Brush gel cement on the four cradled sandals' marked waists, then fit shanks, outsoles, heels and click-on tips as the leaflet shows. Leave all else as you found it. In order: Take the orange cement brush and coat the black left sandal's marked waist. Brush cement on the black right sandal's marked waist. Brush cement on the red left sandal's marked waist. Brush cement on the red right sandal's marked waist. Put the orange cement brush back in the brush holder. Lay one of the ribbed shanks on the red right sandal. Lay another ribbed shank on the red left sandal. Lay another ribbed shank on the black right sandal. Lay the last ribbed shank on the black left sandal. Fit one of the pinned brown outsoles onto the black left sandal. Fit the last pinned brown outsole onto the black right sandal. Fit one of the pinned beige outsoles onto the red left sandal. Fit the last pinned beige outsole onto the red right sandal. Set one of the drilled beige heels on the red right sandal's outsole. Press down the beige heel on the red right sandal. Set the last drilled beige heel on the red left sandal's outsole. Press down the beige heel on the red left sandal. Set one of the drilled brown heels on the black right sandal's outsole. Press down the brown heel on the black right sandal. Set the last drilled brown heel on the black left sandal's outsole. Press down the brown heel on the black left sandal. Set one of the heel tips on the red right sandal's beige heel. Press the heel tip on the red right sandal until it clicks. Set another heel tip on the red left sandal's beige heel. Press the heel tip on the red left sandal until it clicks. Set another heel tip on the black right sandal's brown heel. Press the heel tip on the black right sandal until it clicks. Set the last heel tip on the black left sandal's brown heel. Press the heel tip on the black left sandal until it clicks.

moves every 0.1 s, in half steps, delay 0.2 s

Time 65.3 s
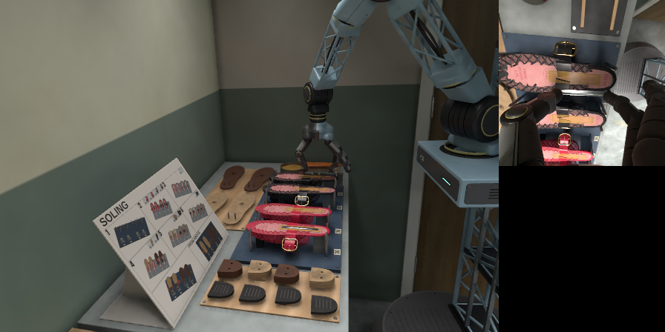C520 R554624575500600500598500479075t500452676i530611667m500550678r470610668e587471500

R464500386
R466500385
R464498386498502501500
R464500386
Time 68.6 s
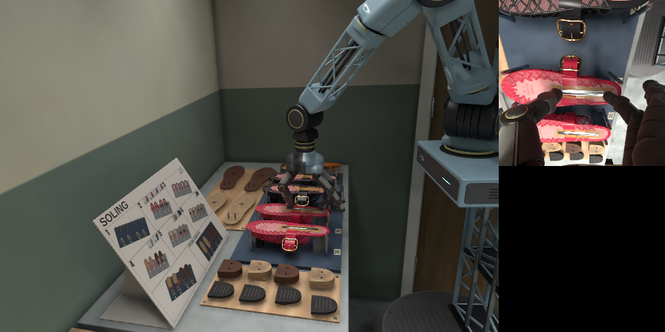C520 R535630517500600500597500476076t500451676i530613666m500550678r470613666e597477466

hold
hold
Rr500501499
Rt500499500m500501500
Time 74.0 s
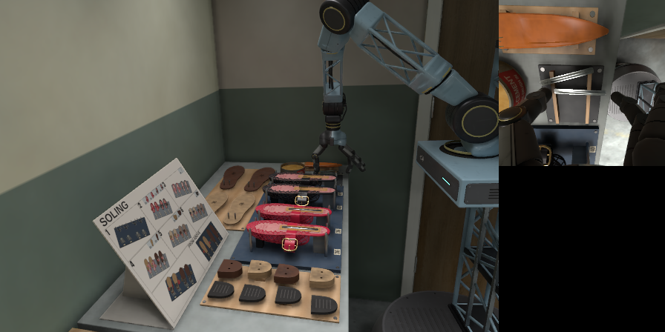C520 R581646631500600500596500473109t500432676i530624657m500565678r470625657e571489556

R500500500
hold
Rt500504500m500497500
Rt500508500m500493500
Rt500511500m500490500
Rt500510500m500489500
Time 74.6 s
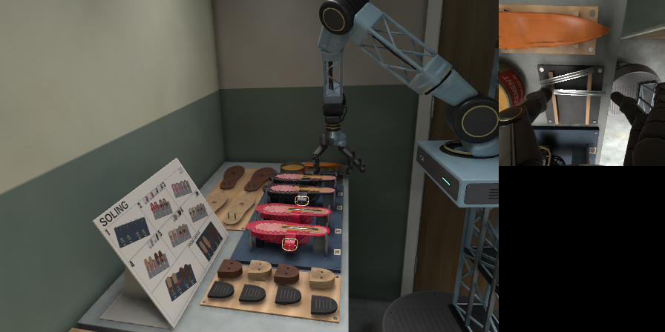C520 R581646631500600500596500473104t500435676i530624657m500563678r470625657e571489556

Rt500507500m500489500
Rt500505500m500488500
Rt500505500m500495500
Rt500506500m500495500
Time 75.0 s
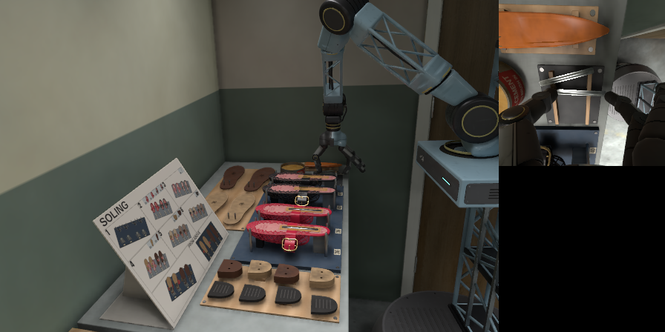C520 R581646631500600500596500473082t500444676i530624657m500550678r470625657e571489556

Rt500504500m500497500
Rt500504500
Rt500501500
Rt500503499i500496504m500495499r500496504
Ri500494505r500493506
Ri500493506r500493506
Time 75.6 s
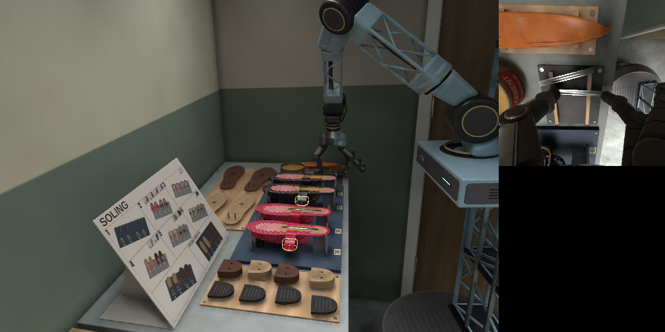C520 R581646631500600500596500473075t500448676i530624657m500546678r470625657e571489556

Rt500503500i500495504r500495504
Ri500494504r500495504
Ri500495504r500495504
Ri500495503
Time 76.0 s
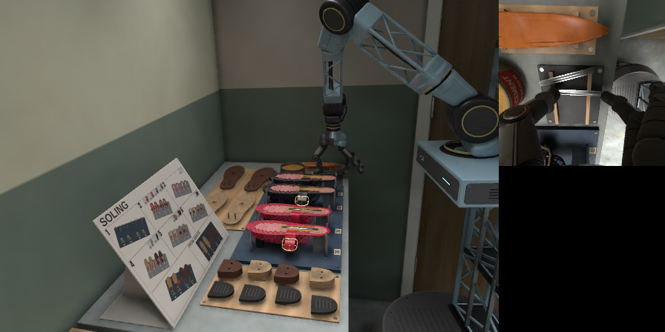C520 R581646631500600500596500473075t500448676i530617663m500546678r470618663e571489556

Ri500496502
R500496500
R500492500
R499484498
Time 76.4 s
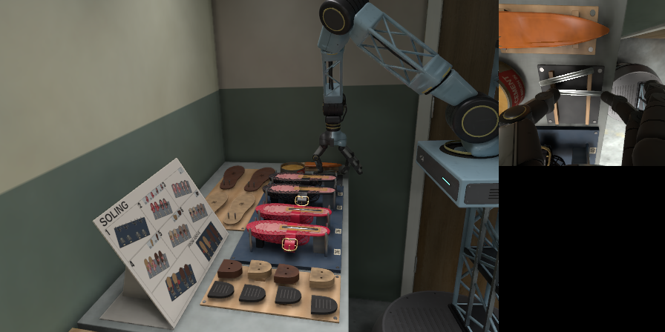C520 R581646631500600500596500473075t500448676i530611667m500546678r470613666e571489556

R498472492
R493458483e507476462
R485448463
R473442442
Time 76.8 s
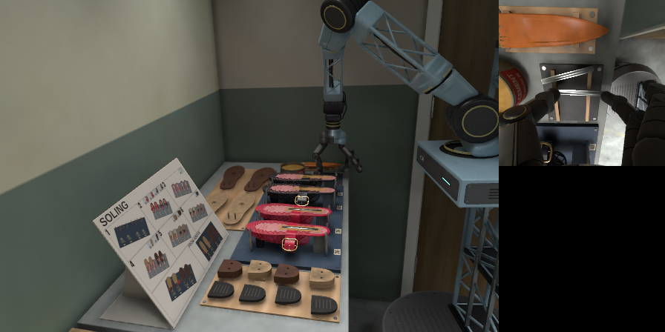C520 R580642630500600500596500473075t500448676i530610667m500546678r470613666e573486552

R466444423
R462446416
R458456409500498500500
R456464405
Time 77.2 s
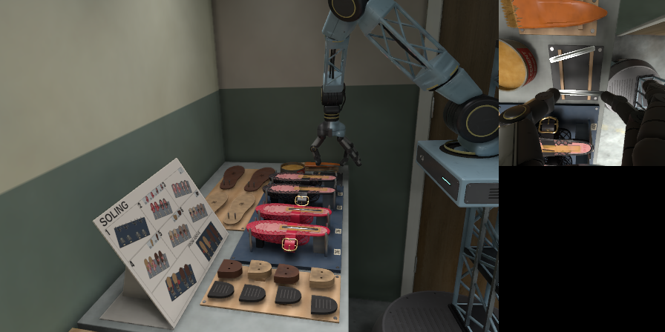C520 R575631618500600500596500473075t500448676i530610667m500546678r470613666e577477535

R455478404
R453488400499498498500
R453496400
R454498397497496499500
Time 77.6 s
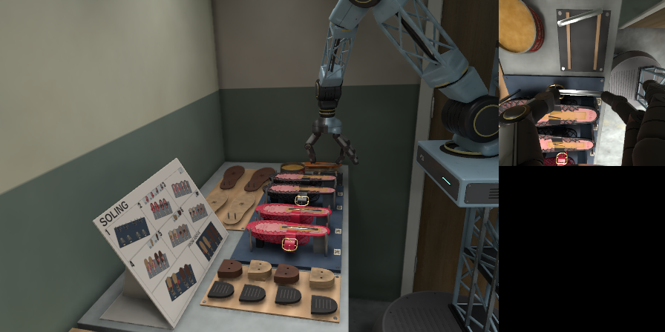C520 R566624599499600501596501473075t500448676i530610667m500546678r470613666e583472518

R454500397e517496425
R452498398498498501500
R453498400
R456498405
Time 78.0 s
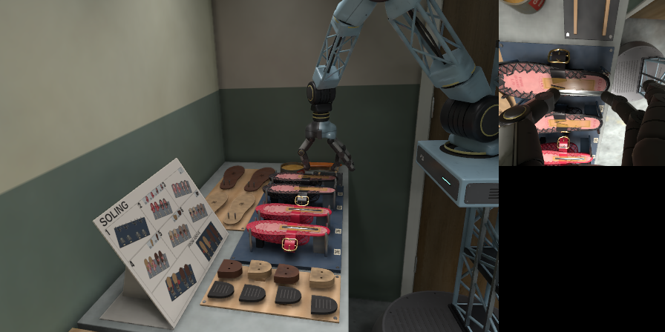C520 R557624579500600500597500475075t500448676i530610667m500546678r470613666e586471502

R464500420
R471500438
R483500464
R492500484
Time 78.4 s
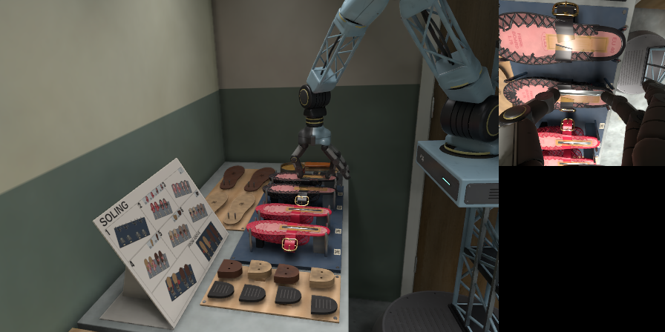C520 R549624560500600500597500475075t500448676i530610667m500546678r470613666e590471491

R497500495
hold
hold
hold
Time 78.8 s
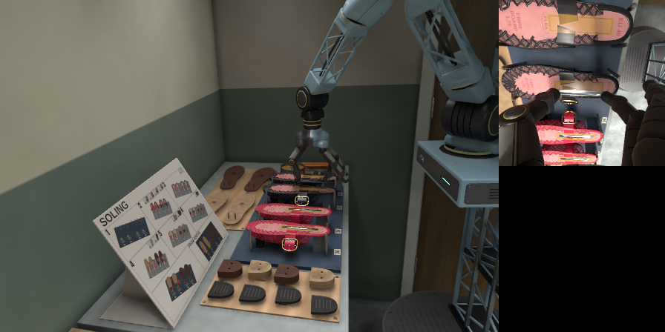C520 R547624557500600500597500475075t500448676i530610667m500546678r470613666e590471490

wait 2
R501502502
R501504502500498500500
R501512502
R499520503
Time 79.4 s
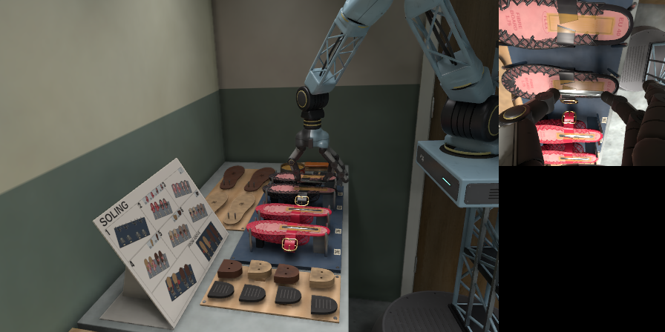C520 R547624557500600500597500476075t500448676i530610667m500546678r470613666e590471490

R499524503
R499522503
R501518502
R500514500
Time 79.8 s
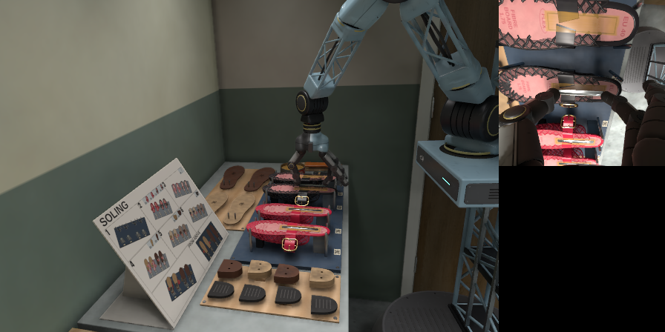C520 R547628558500600500597500476075t500448676i530610667m500546678r470613666e587473492

R500508500
hold
hold
hold
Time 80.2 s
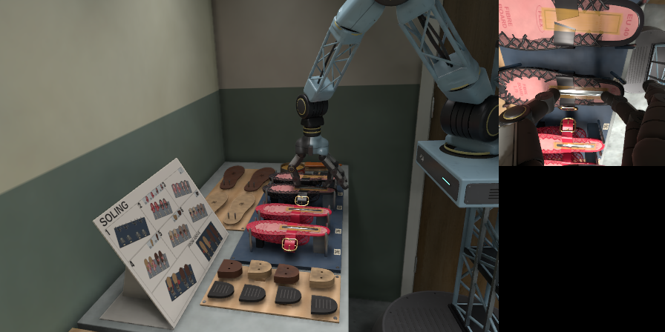C520 R547630558500600500597500476075t500448676i530610667m500546678r470613666e585474492

Rt500502500i500501500m500498500r500501499
Rt500495501i500506496m500506501r500506496
Rt500487500i500510493m500516500r500510492
Rt500485500i500511492m500519500r500510491
Ri500509493r500507494
hold
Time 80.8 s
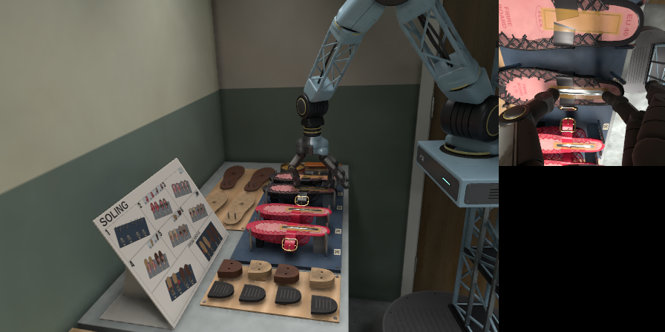C520 R547630558500600500597500476090t500441676i530617663m500555679r470620661e585474492

Ri500503498
hold
hold
hold
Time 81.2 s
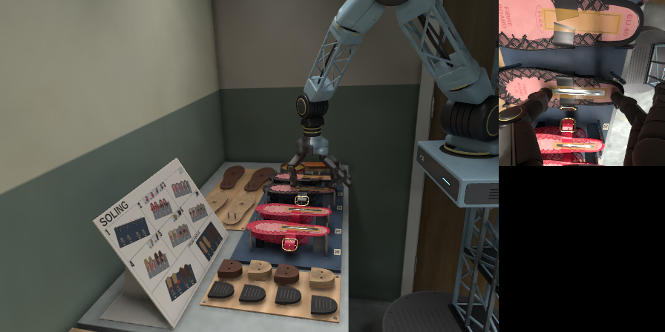C520 R547630558500600500597500476108t500433676i530625657m500565678r470625657e585474492

hold
Ri500502498
R500498500
R500496500
R500492500
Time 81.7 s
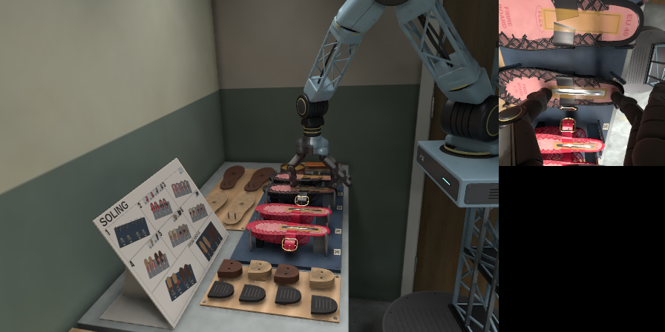C520 R547630558500600500597500476109t500433676i530623659m500565678r470625657e585474492

R501486502
R505478513500498500500i500503497
R511474528
R518478554500494500500
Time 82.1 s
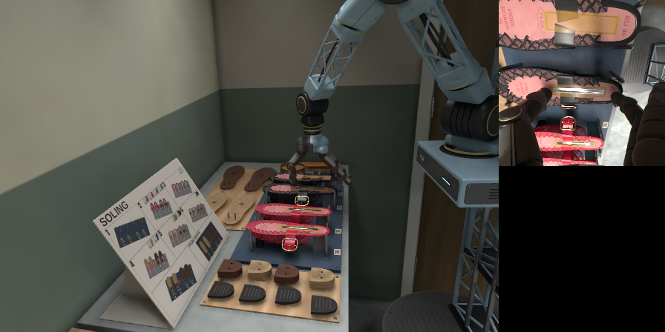C520 R547628558500600500597500477109t500433676i530623659m500565678r470625657e587473492

R527486581500492500500
R536494601500490500500
R538498609500490500500
R539500611500490500500
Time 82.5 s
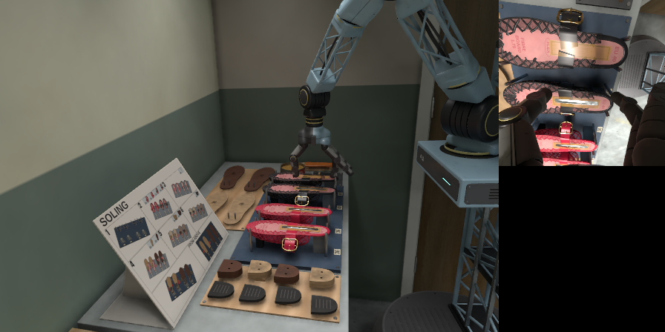C520 R552624573500600500598500482109t500433676i530622659m500565678r470625657e587471502

R540500613502490499500e474512575
R541502614502490499500
R541502614502490499500
R541508614500490500500
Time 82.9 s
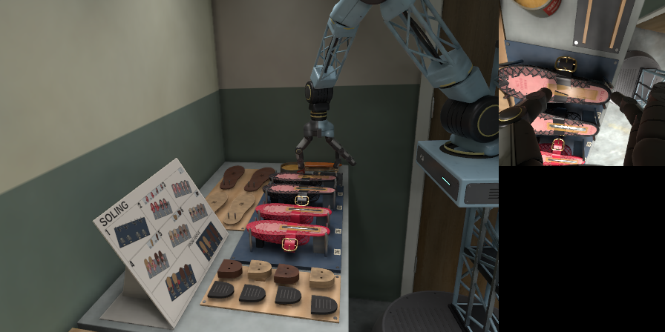C520 R560624595500600500599500489109t500433676i530622659m500565678r470625657e582472518

R540516613500490500500
R539524611500490500500
R538530609503490501500
R538534605503490501500
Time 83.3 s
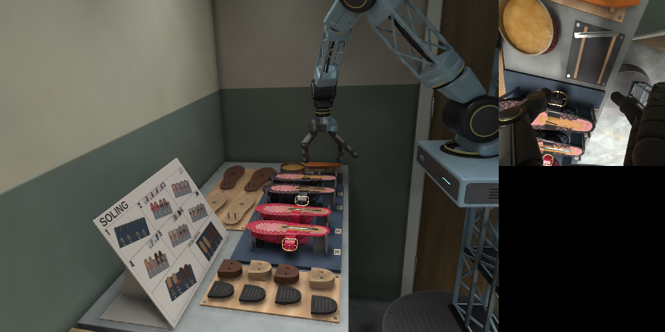C520 R568627618500600499600500496109t500433676i530622659m500565678r470625657e578477537

R535536595501490502500
R527538576500492500500
R519536553e487534552
R511528528e487526527
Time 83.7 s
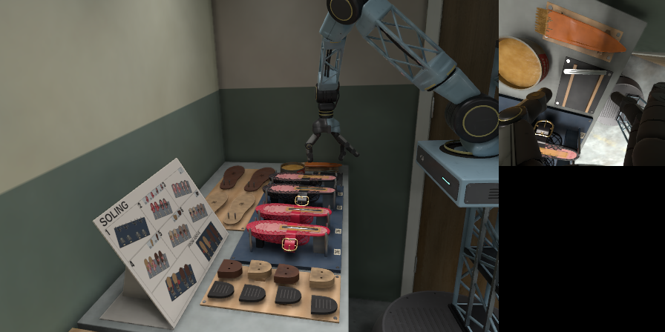C520 R575635637500600499600500503109t500433676i530622659m500565678r470625657e576484556

R503516510
R501506502
hold
hold
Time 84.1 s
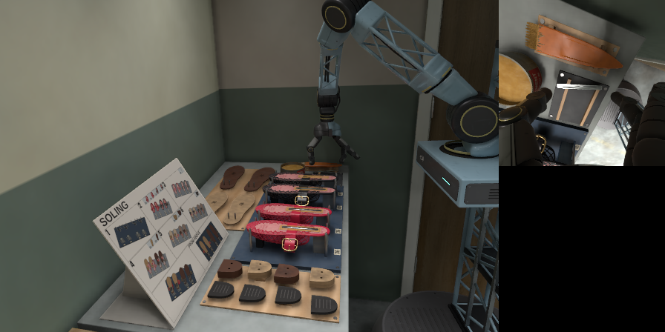C520 R576639641500600499600500504109t500433676i530622659m500565678r470625657e574488560

hold
hold
R499500498
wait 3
R500502500
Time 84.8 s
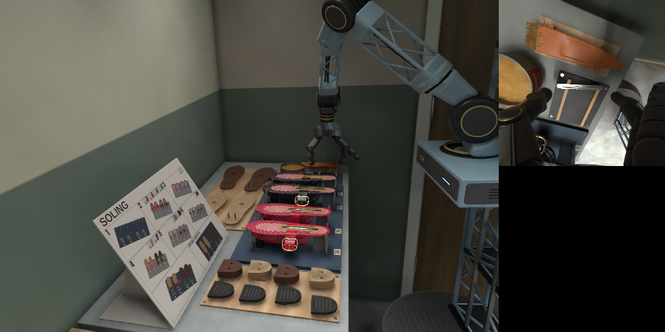C520 R576639641500600500600500503109t500433676i530622659m500565678r470625657e574488559

R500506500
R499514498
R499522498
R502526499
R502526499
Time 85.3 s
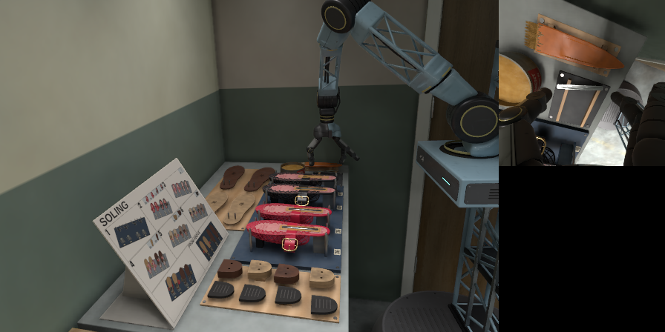C520 R576641641500600500600500504109t500433676i530622659m500565678r470625657e573489560

R500522500
R500516500
R500508500
hold
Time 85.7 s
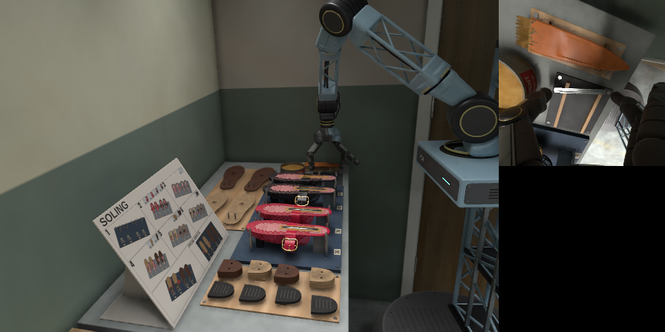C520 R576646641500600500600500503109t500433676i530622659m500565678r470625657e572492563

hold
R500500500
hold
Rt500504500i500502498m500497500
Rt500507500m500493500
Rt500510500m500490500
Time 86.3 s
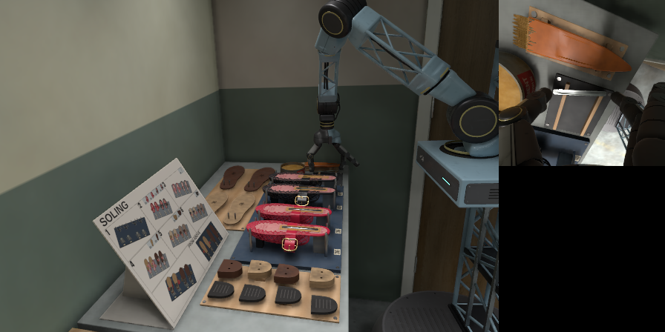C520 R576646641500600500600500503108t500433676i530622659m500565678r470625657e572492563

Rt500510500i500503497m500489500
Rm500488500
Rt500506500m500488500
Rt500505500m500495500
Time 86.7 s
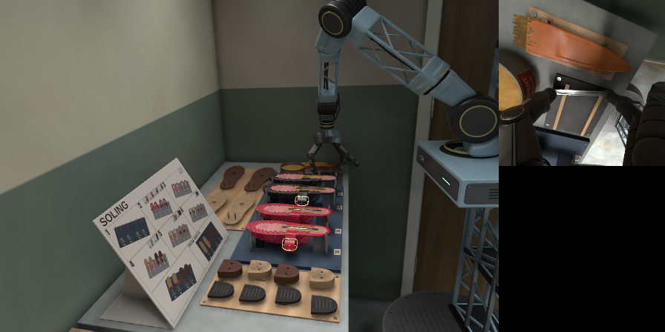C520 R576646641500600500600500503086t500443676i530621660m500553678r470625657e572492563

Rt500506500m500495500
Rt500504500
Rt500504500
Rt500501500m500497500
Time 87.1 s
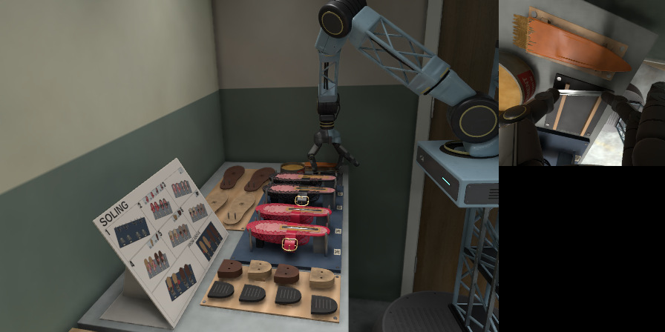C520 R576646641500600500600500503075t500448676i530621660m500546678r470625657e572492563

Rt500503500i500501499m500495500r500497503
Ri500499501m500495499r500495505
Ri500498502r500494505
Ri500498501r500495504
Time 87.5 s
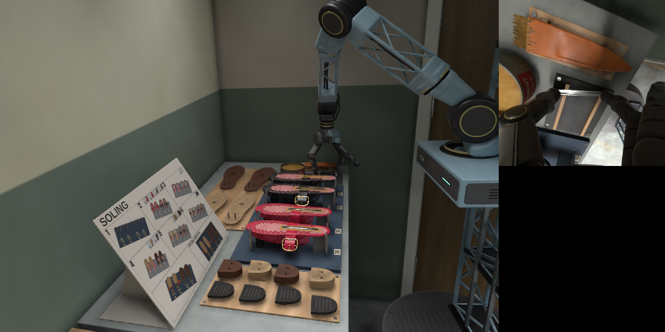C520 R576646641500600500600500503074t500448676i530620662m500545678r470623659e572492563

Ri500498501r500497502
Ri500499501
Ri500495504r500502498
hold
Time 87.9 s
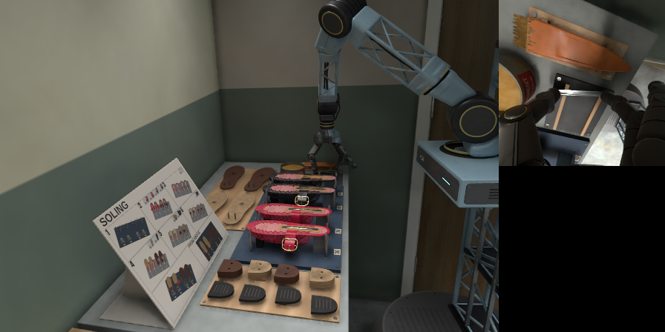C520 R576646641500600500600500503074t500448676i530617663m500545678r470613667e572492563

R500498500i500498501
R500492500
R499484498500502500500i500500499
R498472492i500497502
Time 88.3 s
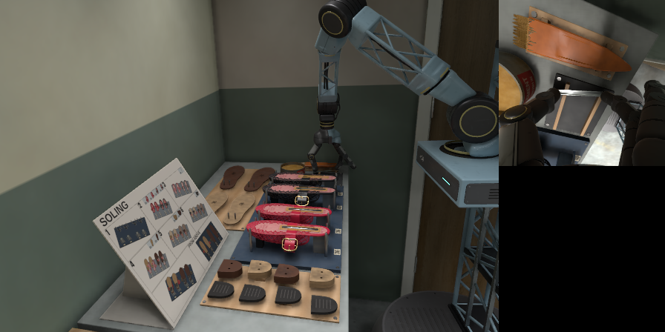C520 R576646641500600500600500503074t500448676i530614666m500545678r470611668e572492563

R493460483500502500500
R485452463500506500500
R476448442500510500500
R467450422500512500500
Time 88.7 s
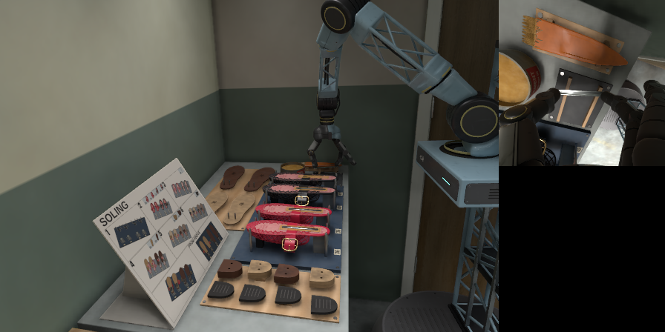C520 R575639637500600500600500501074t500448676i530611667m500545678r470611668e574487557

R464452412500512500500
R463456406500514500500
R463460404500514500500
R462470403499516498500
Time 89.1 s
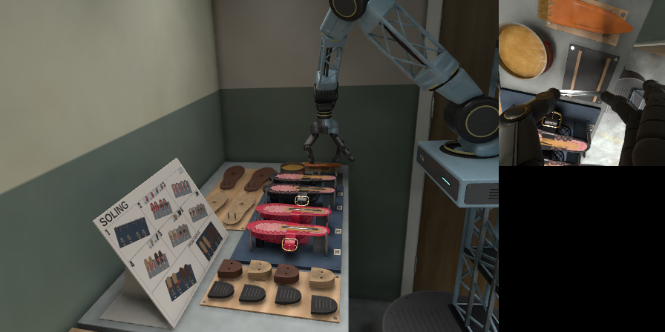C520 R568629621499600500600501492074t500448676i530611668m500545678r470611668e577478539

R459480402499516498500e507486408
R459490402499514498500e506492413
R462494404500514500500e510492422
R468498419498512501500e509494436
